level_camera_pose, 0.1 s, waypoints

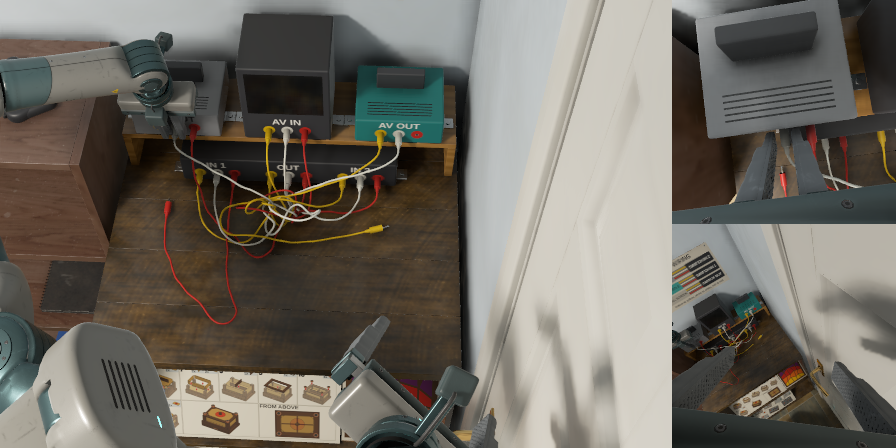R 80 850 390, 22 69 69, 73 36 -58, 128. L -320 1391 1148, 2 96 27, 100 0 -5, 20. Base. Camera 1527, -1 83 56, 100 1 0
R520713348522569569573536442128 L420848537502596527600500495020 B500500500

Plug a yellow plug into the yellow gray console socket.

R520713348521569569573535442128 L420843535501596527600500495020
